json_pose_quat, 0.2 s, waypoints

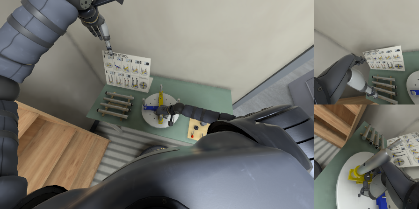R 382 -152 57, 0 0 -100, 66 75 0, 15, tips 17 27 107, 17 68 107, 6 45 64, -10 43 56, -22 42 52. L 603 24 539, 0 0 -100, -100 0 0, 96, tips 15 12 123, 21 -106 124, 4 -106 125, -13 -107 122, -28 -104 102. Base. Head -20 62. Camera 111 -22 820, 44 -16 -88, -34 -94 0
{"right": {"position": [0.382, -0.152, 0.057], "rotation": [0.000, 0.354, 0.935, 0.001], "gripper": 0.015, "thumb": [0.017, 0.027, 0.107], "index": [0.017, 0.068, 0.107], "middle": [0.006, 0.045, 0.064], "ring": [-0.010, 0.043, 0.056], "little": [-0.022, 0.042, 0.052]}, "left": {"position": [0.603, 0.024, 0.539], "rotation": [0.000, 0.707, -0.707, 0.000], "gripper": 0.096, "thumb": [0.015, 0.012, 0.123], "index": [0.021, -0.106, 0.124], "middle": [0.004, -0.106, 0.125], "ring": [-0.013, -0.107, 0.122], "little": [-0.028, -0.104, 0.102]}, "base": [0.000, 0.000, 0.000], "head": [-0.348, 1.082]}

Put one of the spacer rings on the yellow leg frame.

{"right": {"position": [0.383, -0.153, 0.071], "gripper": 0.020, "thumb": [0.017, 0.024, 0.107], "index": [0.016, 0.073, 0.108], "middle": [0.006, 0.045, 0.070], "ring": [-0.010, 0.041, 0.060], "little": [-0.021, 0.040, 0.058]}, "head": [-0.345, 1.081]}
